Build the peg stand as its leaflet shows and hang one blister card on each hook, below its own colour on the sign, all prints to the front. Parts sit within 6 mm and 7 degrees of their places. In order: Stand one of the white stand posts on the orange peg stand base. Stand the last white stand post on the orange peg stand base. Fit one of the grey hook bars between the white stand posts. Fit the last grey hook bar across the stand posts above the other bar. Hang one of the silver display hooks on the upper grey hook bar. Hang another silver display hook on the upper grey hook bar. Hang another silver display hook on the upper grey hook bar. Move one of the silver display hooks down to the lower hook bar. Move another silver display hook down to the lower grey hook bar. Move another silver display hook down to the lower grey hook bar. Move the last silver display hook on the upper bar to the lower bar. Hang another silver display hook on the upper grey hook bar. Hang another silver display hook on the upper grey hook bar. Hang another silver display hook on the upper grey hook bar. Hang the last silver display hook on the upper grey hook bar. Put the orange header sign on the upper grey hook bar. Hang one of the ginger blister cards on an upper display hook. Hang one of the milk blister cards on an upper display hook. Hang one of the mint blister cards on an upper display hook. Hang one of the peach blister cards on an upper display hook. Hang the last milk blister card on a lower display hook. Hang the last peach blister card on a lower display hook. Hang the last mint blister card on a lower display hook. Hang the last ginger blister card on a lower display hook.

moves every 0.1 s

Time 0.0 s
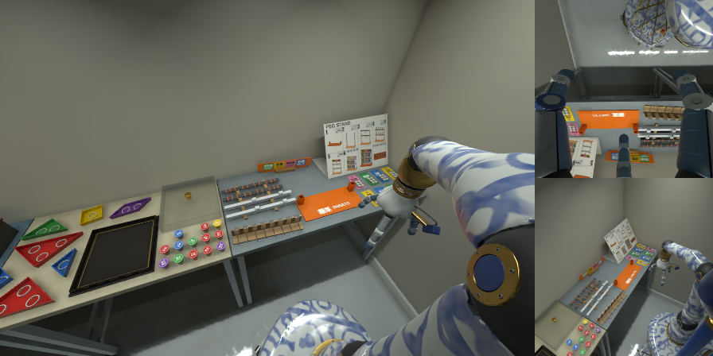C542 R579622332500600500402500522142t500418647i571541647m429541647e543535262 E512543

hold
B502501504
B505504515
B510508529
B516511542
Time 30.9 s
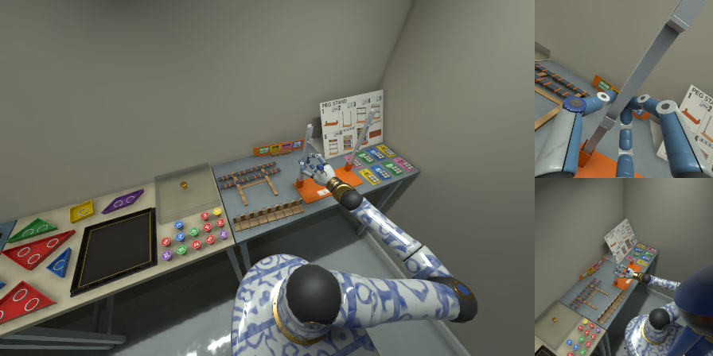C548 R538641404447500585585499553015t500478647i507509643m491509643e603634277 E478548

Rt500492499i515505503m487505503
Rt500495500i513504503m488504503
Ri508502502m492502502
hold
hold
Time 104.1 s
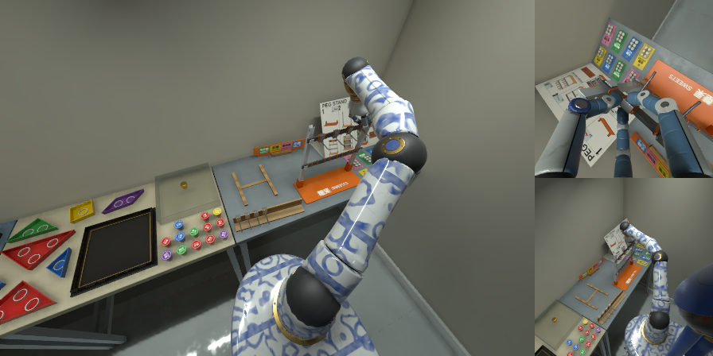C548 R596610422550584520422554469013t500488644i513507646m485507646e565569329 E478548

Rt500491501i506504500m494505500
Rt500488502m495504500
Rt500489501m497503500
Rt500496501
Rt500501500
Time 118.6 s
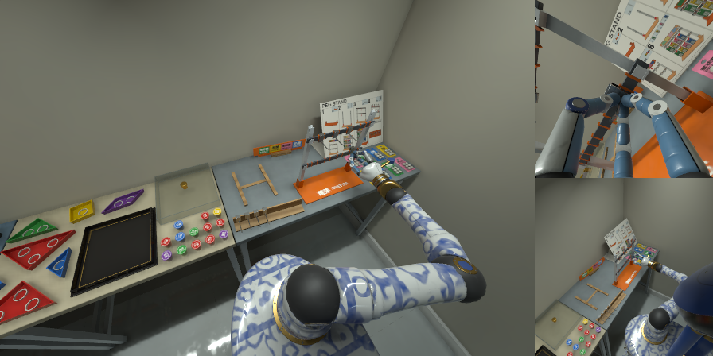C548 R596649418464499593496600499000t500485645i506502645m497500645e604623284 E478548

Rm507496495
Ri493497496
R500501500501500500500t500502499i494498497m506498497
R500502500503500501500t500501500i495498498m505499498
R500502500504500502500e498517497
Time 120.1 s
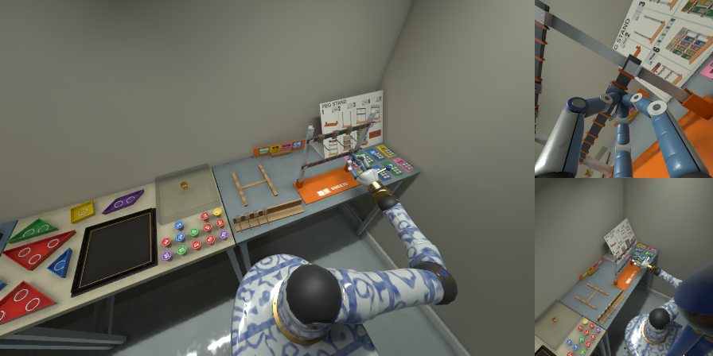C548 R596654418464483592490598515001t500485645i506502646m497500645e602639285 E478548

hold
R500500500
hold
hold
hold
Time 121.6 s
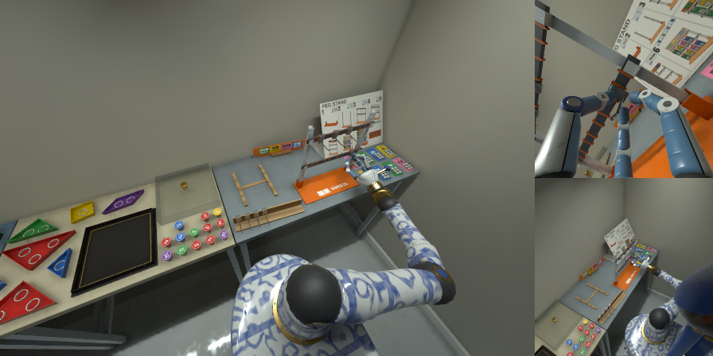C548 R596654418464482592490598515021t500478646i515508646m486507646e601639286 E478548

hold
hold
Rt500501500
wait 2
R503499493498500498500
R507497482495500496500
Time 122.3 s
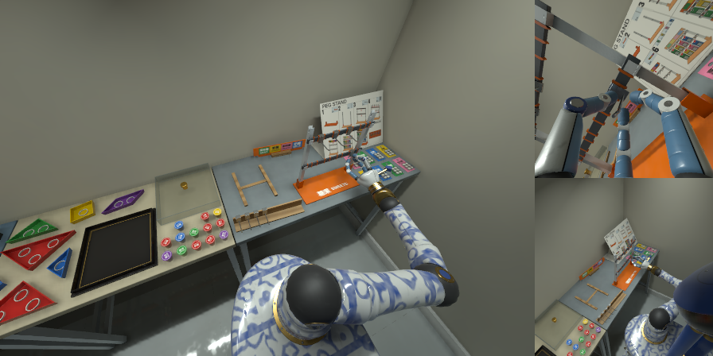C548 R597654416464485592491599513021t500481646i516509646m484509646e602638284 E478548

R511496473492500495500
R512495470490500494500
R509489471492499495500
R502479473
R493469481500499499500
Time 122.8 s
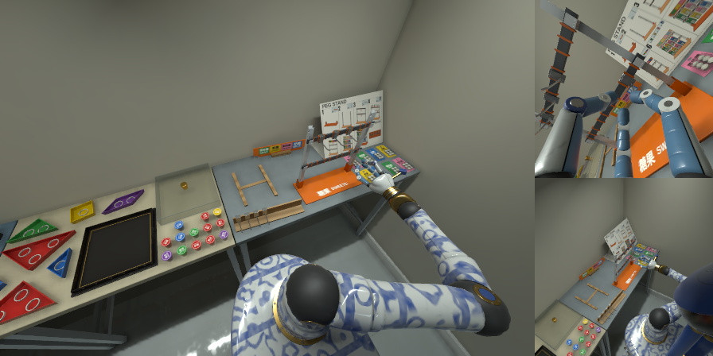C548 R601647401464498593498600502021t500481646i516509646m484509646e604622270 E478548

R484462490502499500500
R479460497
R478459498502500501500e498485488
R480462498e498489490
R483466498502500501500
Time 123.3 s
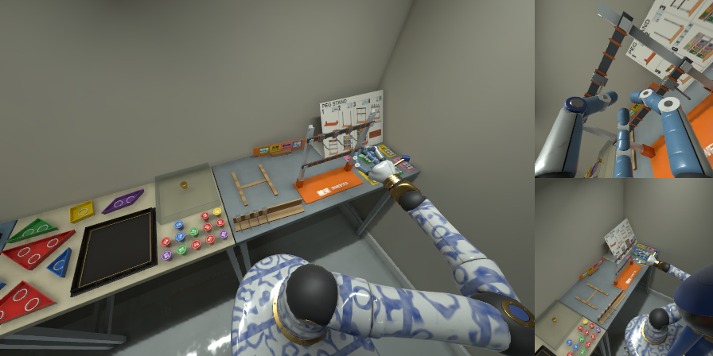C548 R591625400464495593498600505021t500481646i516509646m484509646e604612263 E478548

R486473498
R490480498
R494488499
R497495500
hold
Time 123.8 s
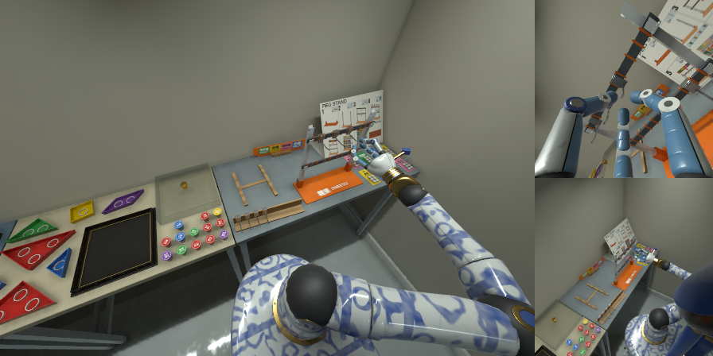C548 R587618399464494593497600506021t500481646i516509646m484509646e603608261 E478548

hold
hold
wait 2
R498500505502500501500
R495500511503500502500
R494500515503500501500
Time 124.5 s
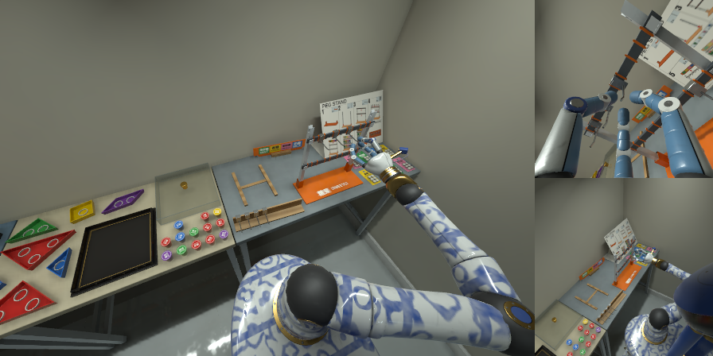C548 R586618401464491593496600508021t500481646i516509646m484509646e603612263 E478548

R493498516
R493498517501500500500
R493498517
R494498515
R494498513
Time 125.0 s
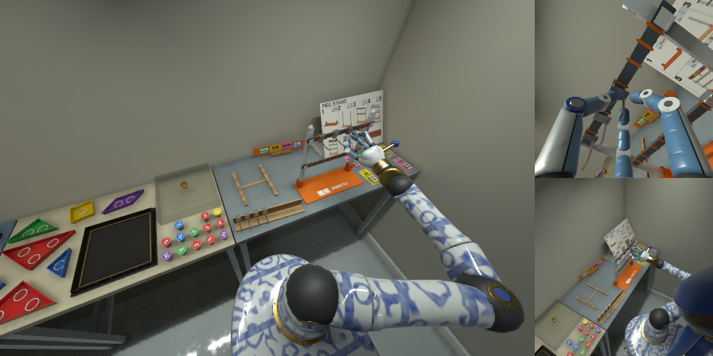C548 R582617411463489592496599510021t500481646i516509646m484509646e605615271 E478548

R497499508
hold
hold
Rt500502500i498499500m502499500
Rt500504500i496498500m504498500
Rt500504500
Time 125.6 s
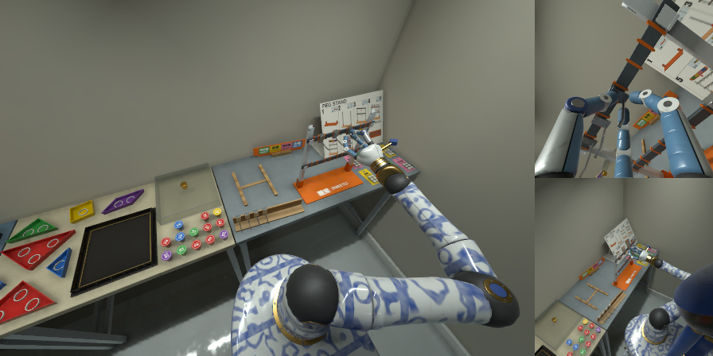C548 R582617412464489593496599510018t500483646i515508646m485508646e605615273 E478548

Rt500504500i496498500m504498500
Rt500504500i496498500m504498500
Rt500504500i496498500m504498500
Rt500504500i496498500m504498500
Rt500504500i496498500m504498500
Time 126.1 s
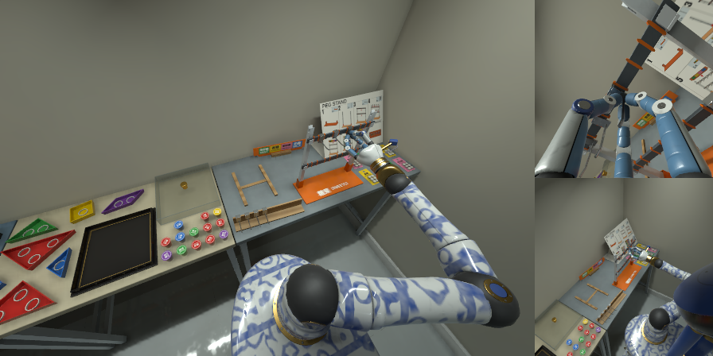C548 R582617412464489593496599510006t500489646i510505646m491505647e605615273 E478548

Rt500504500i496498500m504498500
Rt500504500i496498500m505497500
Rt500501499i499499499m502499499
Rt500504497i494497496m506496495
Rt500507496i490494494m510494493
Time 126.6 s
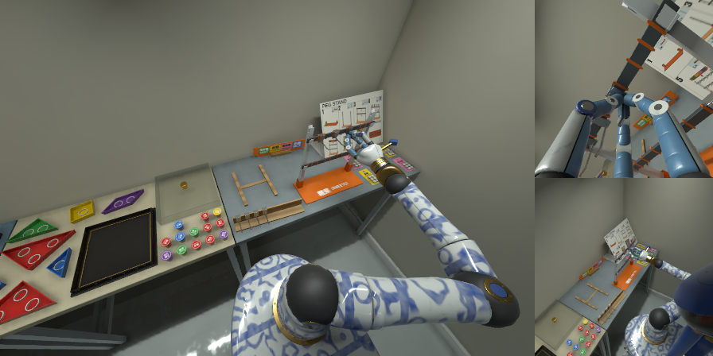C548 R582617412464489593496599510001t500491646i507504647m493504647e605615273 E478548

Ri490495494
hold
Ri492495495
hold
Rt500507496
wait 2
R499492500
R499485500
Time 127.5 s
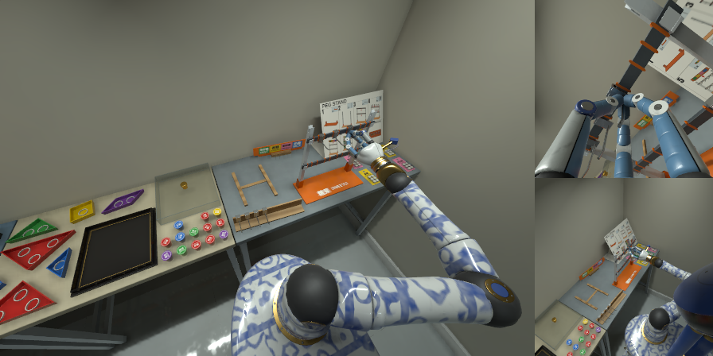C548 R581615412464489593496599510000t500492646i507503646m494504646e605614273 E478548

R500482499
R501484497
R505491489
R508500482
R506520485499500500500
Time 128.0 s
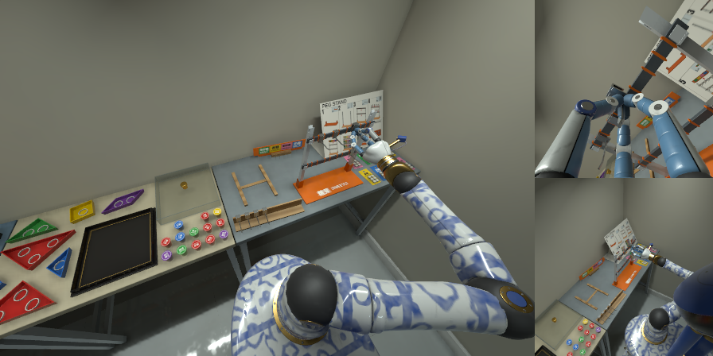C548 R584611407464490593496599510000t500492646i507503646m494504646e604609269 E478548

R503538493498500500500
R502548499497500500500
R502550500497500499500
R500546503497500499500
R498540506497500500500
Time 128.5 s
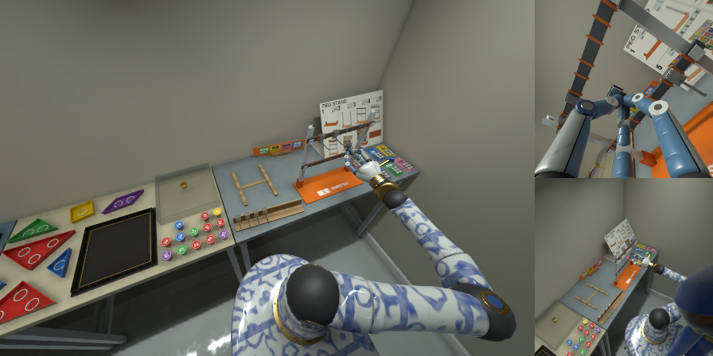C548 R584636407464494593496600505000t500492646i507503646m494504646e604621268 E478548

R497530509e499521508
R496520509e499517508
R498510506
R499503502
hold
hold
